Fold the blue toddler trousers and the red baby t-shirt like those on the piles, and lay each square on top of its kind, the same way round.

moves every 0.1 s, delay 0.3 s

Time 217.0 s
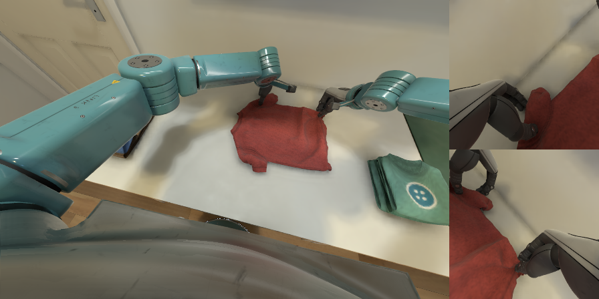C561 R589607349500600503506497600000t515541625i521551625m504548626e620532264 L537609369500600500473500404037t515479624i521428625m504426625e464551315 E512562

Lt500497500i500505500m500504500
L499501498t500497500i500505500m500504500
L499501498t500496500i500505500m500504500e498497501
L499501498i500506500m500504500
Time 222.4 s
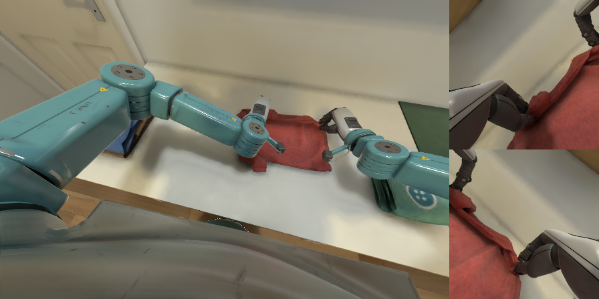C561 R586606334503587549505450587000t515541625i521551625m504548626e630546241 L530605343513587548477550417000t516462624i522447626m507449625e449556316 E512562

Rt504534482i497479489 Lt503467484m498511494
R500500499499500500500t503522489i498489494m501497496 L500500500499500500500t502478490i498515493m498504496
R499500499497500500500t500498498i500512501m500514500 L500500500498500500500t500501498i499494499m499488500
R499500499497500500500t500480500i500518500m500523500 L500500499498500500500t499517500i499481500m501477501
R499499499497500500500t500475501i500522500m501520500 L500500499497500501500t499521501i499478499m500481501
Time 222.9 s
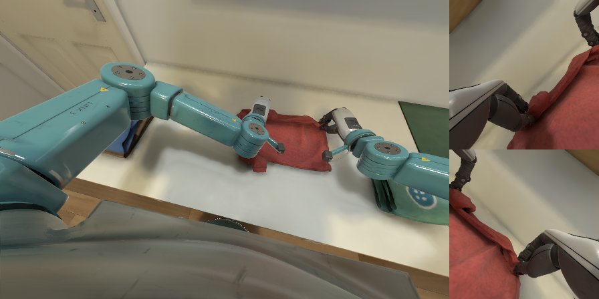C561 R585606334503587550506450587000t515541625i522551625m504548626e630546241 L530605343513587548477550416000t516462624i522447626m504449625e449556316 E512562

R500499498496500500500m501515499 L500499498497500501500t499518501i499482499m500486500
R500499497496500501500t500492500i500508500 L500499498496500501500t500508500i499493499m500495500
R499500497495500501500m500504500 L500500498496500501500t500502500
R498500496494500500500 L500500497495500502500
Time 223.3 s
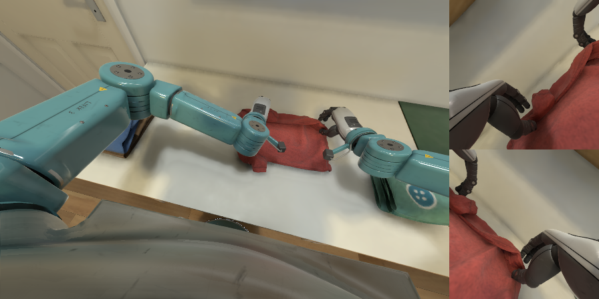C561 R585606333503589546506454589033t515523625i521571626m504570625e630545242 L530605342512589545476546415034t515478624i522428626m504428625e449556316 E512562

R498499496494500500500e500491504 L500499496494500502500e501494502
R499499496493500500500 L500499495494500502500
R499499495492500501500 L500500494493500502500
R498500494491499501500 L500500493493500502500
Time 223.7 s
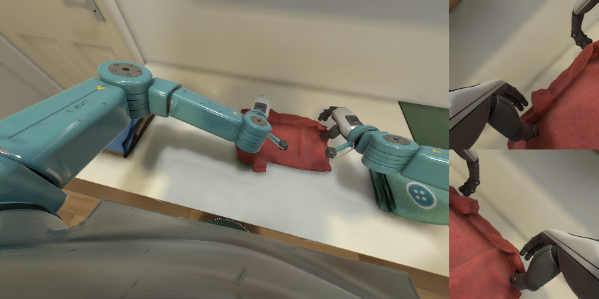C561 R585606332503592540506460592042t515518625i521576626m504575625e630543242 L530605341511591540476541412042t515482624i521425625m504425625e449556317 E512562

R497500493491499501500 L501500491492500502500
R496499492490499500500 L501500489492500502500
R496499491490499500500 L501500487491500502500
R495500491490498501500 L501500486491500503500
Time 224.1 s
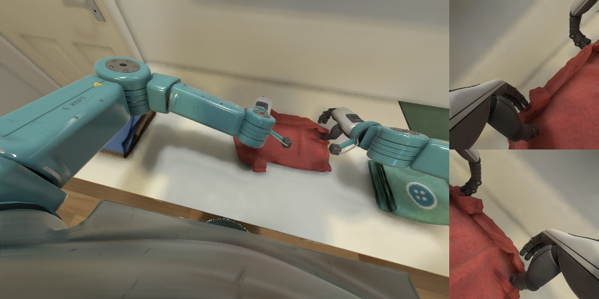C561 R584605329501596528505472596042t515518625i521576626m504575625e630540243 L530604338508595529475530408042t515482624i521425625m504425625e449554317 E512562

R495500490491498501500 L500500486492500503500
R496499490492498500500 L498500486493500502500e501497501
R496497489494497500500 L497498486493501502500
R496496489495496500500 L497496486494502502500
